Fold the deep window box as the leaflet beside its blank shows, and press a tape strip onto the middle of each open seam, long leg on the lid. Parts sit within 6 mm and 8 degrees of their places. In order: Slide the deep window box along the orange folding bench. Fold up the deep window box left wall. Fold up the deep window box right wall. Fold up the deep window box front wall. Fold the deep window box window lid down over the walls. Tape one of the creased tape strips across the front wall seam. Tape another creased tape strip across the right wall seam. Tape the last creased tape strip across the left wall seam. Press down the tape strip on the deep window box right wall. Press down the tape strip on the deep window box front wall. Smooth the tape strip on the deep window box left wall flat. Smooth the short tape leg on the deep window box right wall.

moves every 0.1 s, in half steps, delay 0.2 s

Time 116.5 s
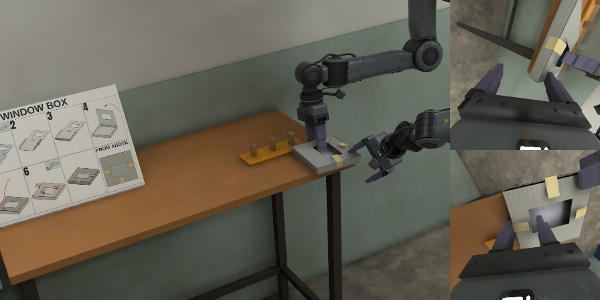C527 R551723684506599484537483409047e635670716 L578730661452566558458425551087e664651577

hold
R502502499
R501502502
R500500504
R499500507
R497500508
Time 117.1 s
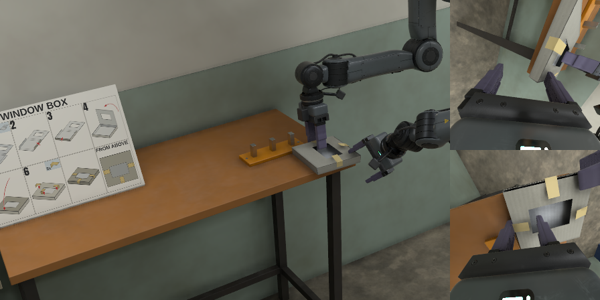C527 R551723684506599484537483409046e635670716 L578730660452566558458425551087e664651577

R498498505
hold
R501500502
hold
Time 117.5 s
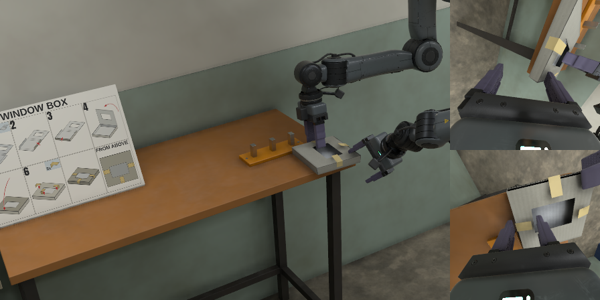C527 R550723685506599484537483409046e635670716 L578730660452566558458425551087e664651577

hold
R500490500502500499505
R499480498504498500500
R499474498508498503500
R502474499511504504500
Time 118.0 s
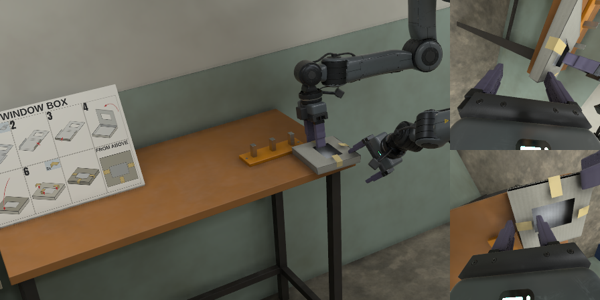C527 R550722685506599485537483409046e634670716 L578730660452566558458425551087e664651577

R510484498506520504500
R518494492501540502500
R527500488500560500500
R528500485500572500500
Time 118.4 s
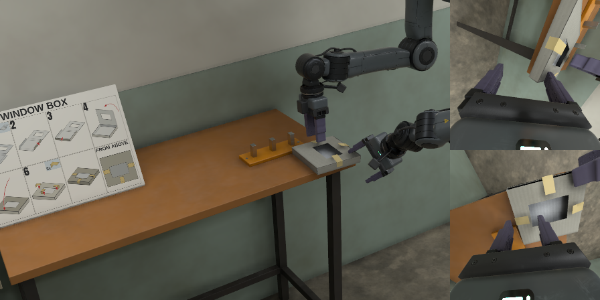C527 R550717685503599490532490406051e633671722 L578730661452566558458425551086e665651577

R531500486498576501500 L504508500
R531498486498578501500 L504506500
R534498487497578499500
R534500487497578499500 L502504499
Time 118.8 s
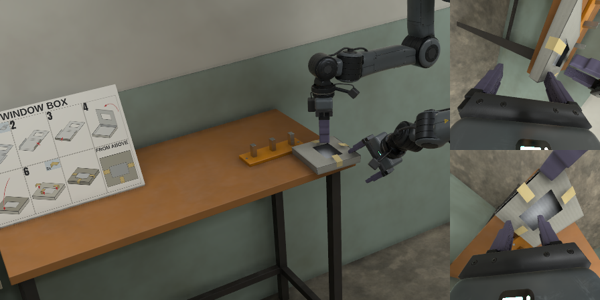C527 R557717682497599490481489402051e637671729 L578730661452566558458425551086e664651577

R533500485498578501500
R532500488500576500500 L500502500
R526500490499566498500
R520500491499550498500
